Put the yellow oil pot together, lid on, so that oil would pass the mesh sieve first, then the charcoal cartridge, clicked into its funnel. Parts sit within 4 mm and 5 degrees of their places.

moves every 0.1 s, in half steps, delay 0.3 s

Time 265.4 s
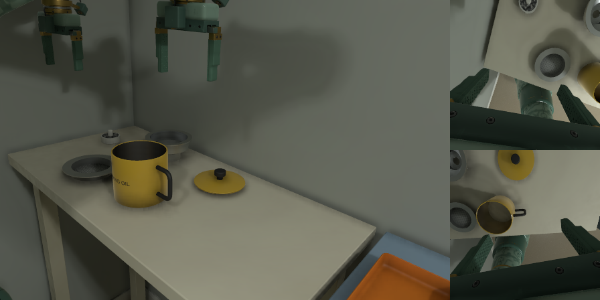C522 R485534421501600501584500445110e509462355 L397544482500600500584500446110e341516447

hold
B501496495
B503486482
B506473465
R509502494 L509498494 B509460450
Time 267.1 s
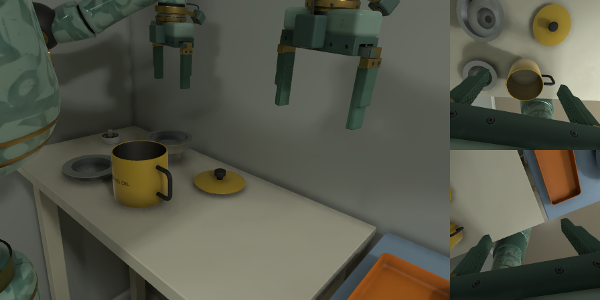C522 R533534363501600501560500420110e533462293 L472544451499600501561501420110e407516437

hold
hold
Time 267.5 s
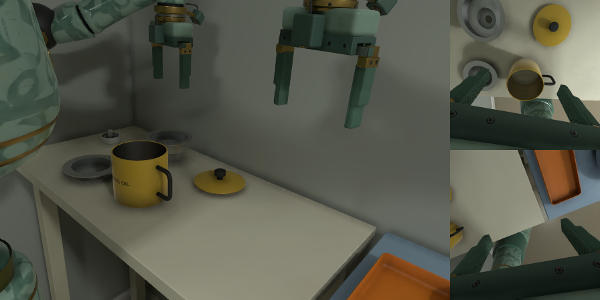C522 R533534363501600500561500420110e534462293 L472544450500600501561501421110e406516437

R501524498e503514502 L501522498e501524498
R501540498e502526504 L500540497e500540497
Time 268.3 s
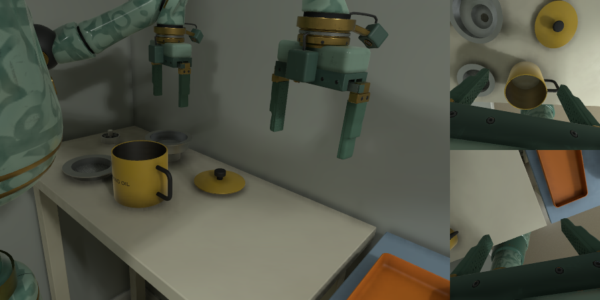C522 R533545364501600500561500420110e534468294 L471555451500600500561500421110e406526435

hold
hold
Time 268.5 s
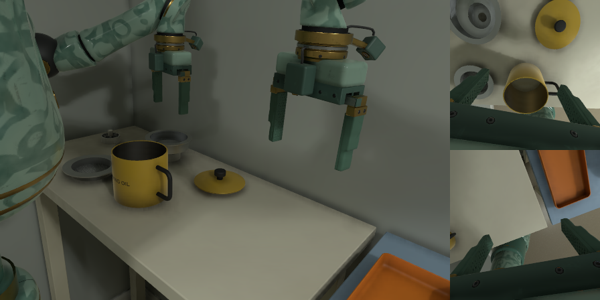C522 R533549364501600500561500420110e534472295 L471558451500600500561501421110e406531436

hold
L489506512500496500460
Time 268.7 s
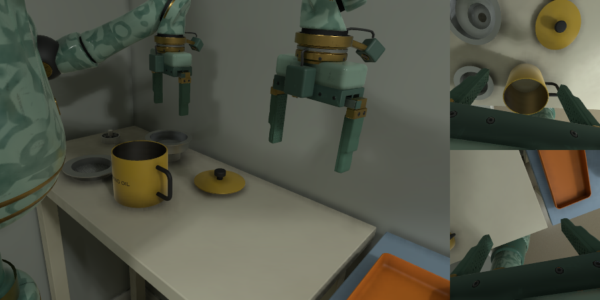C522 R533548364501600500561500420110e535473294 L471559451500600501561501421110e406532438

L474514528501492498460
L454524553504484498460
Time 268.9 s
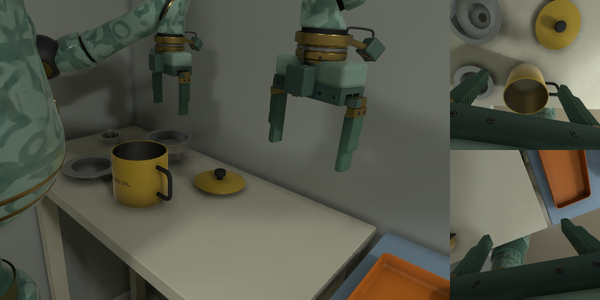C522 R533548364501600500561500420110e535472295 L471559451500600500561501421110e406531438

L437530572506478495471
R498500499 L429534582508476496500e456524475
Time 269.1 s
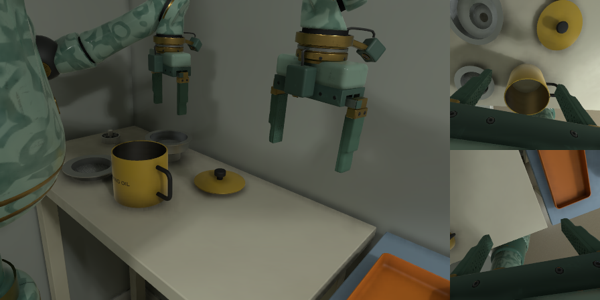C522 R533549364501600500561500420110e535472295 L470559453500600501562501422086e406532437

L425538584508474496500e463520475
L427538585507474498500e473516475
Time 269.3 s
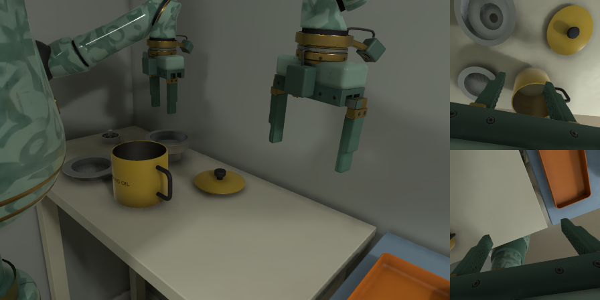C522 R533549364501600500561500420110e535473295 L465562459501600502567501426047e402534436

L427538585507474498500e481514476
L427536585508474496500e487510483
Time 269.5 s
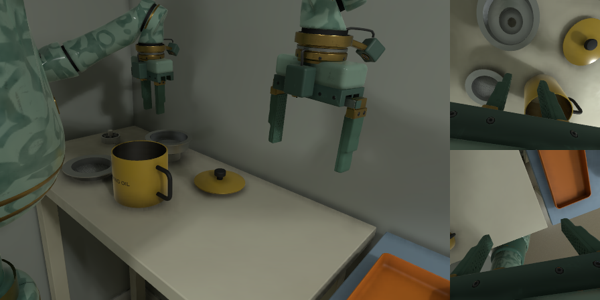C522 R533549364501600500561500420110e535473295 L457566467503600505573501432042e398537433

L424538586508474496500e491506488
L426538587508474496500
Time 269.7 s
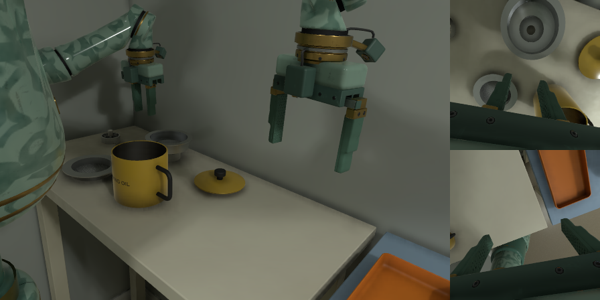C522 R533549364501600500561500420110e535473294 L449570476503600507579501439042e395538430

L429536587510474497500e519500494
L429536587510476497500e526496502
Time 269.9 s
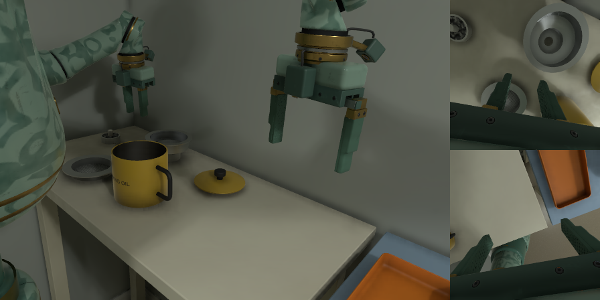C522 R533549364501600500561500420110e535473294 L442573485504599509585501447042e393539429

L427536585508476496500e532490511
L427534585508474496500e527484525
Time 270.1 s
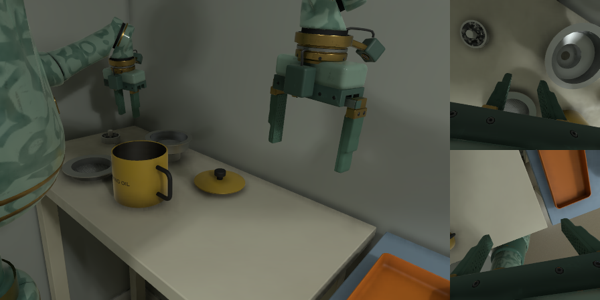C522 R533549364501600500561500420110e535473294 L434577494505599512589501455042e393540428

L432536579507476498500e527478530
L450534558507482498500e521482525
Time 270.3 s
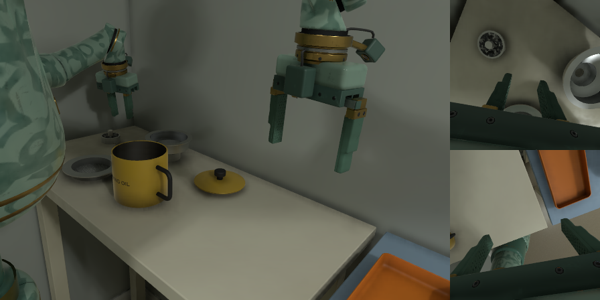C522 R533549364501600500561500420110e535473294 L426581503505599515593501463042e396539428

L473528533506490499500
L489516514
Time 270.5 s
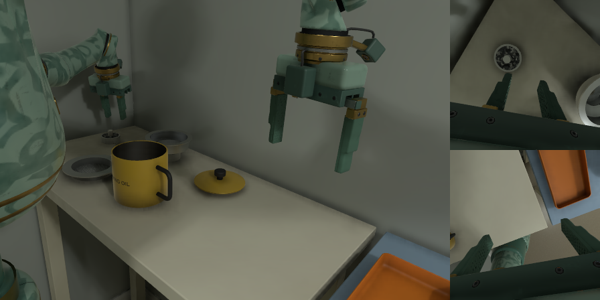C522 R533549364501600500561500420110e535473294 L418585512505598517596500472042e399537431

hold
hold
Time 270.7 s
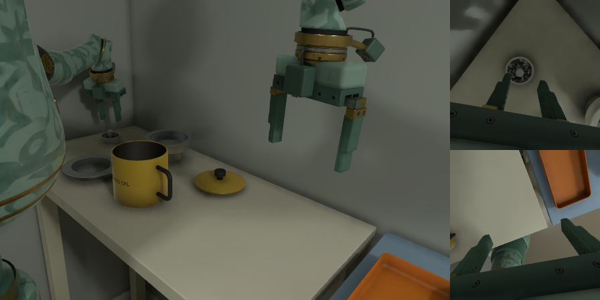C522 R533549364501600500561500420110e535473294 L414589517505598519597499477042e401535434

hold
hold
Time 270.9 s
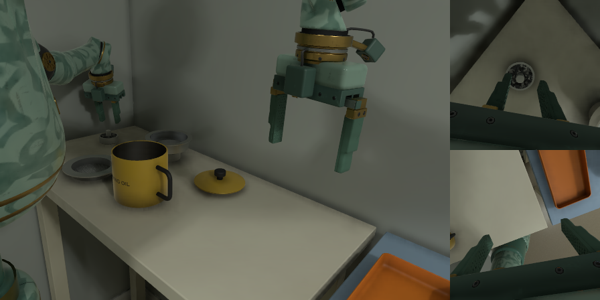C522 R533549364501600500561500420110e535473294 L413590518505598520598500478042e401535435

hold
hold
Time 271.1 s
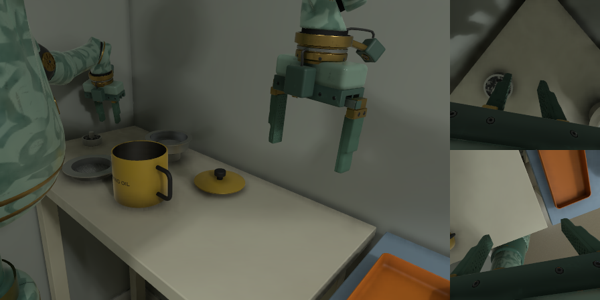C522 R533549364501600500561500420110e535473294 L413590518505598520598500478042e401535435

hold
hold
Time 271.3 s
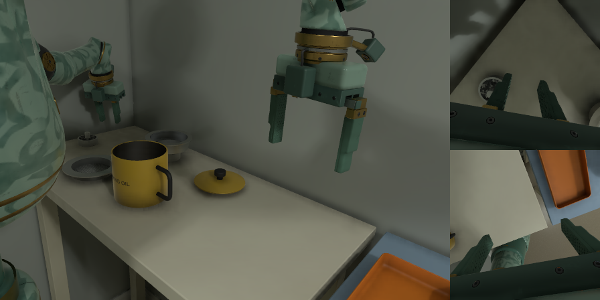C522 R533549364501600500561500420110e535473295 L413590518504598520598500478042e401535435

L492500497500494500500
L483500493500488500500e508504489
L467504483500480500500e513508480
L457506478500474500500
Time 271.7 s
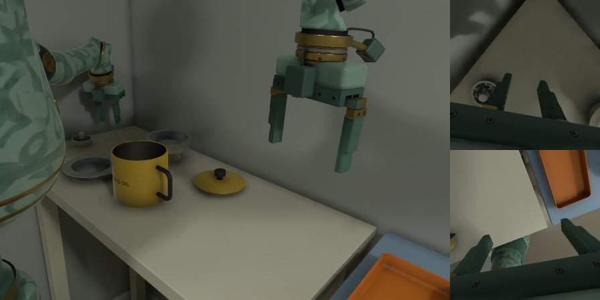C522 R533549364501600500561500420110e535473295 L413590518504598520598500478042e401535435

L447508474500470500500
L446508472500468500500
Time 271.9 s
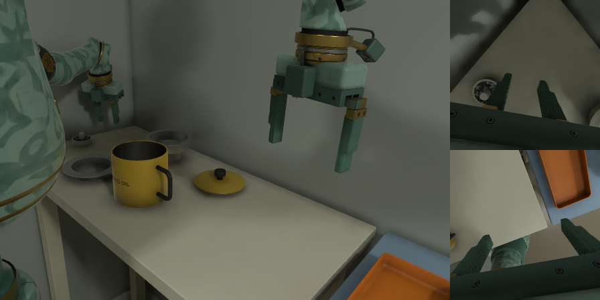C522 R533549364501600500561500420110e535473295 L411590518504598520598500482042e402535434

L447512474499468502500
L452518477499470502500
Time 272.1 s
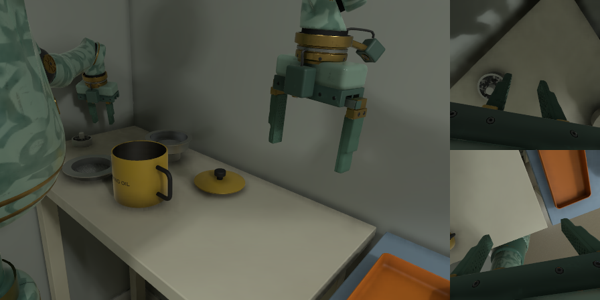C522 R533549364501600500561500420110e535473295 L407591515502598521600500491042e403536431

L465526484500478500500
L478534489500486500500e515498493
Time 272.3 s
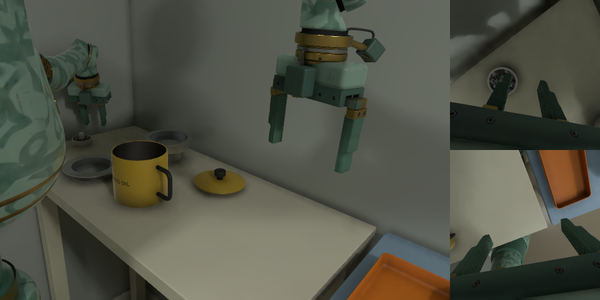C522 R533549364501600500561500420110e535473295 L401592512500598521600500502042e402538428

L490536493e518494499
L497530498e518492503
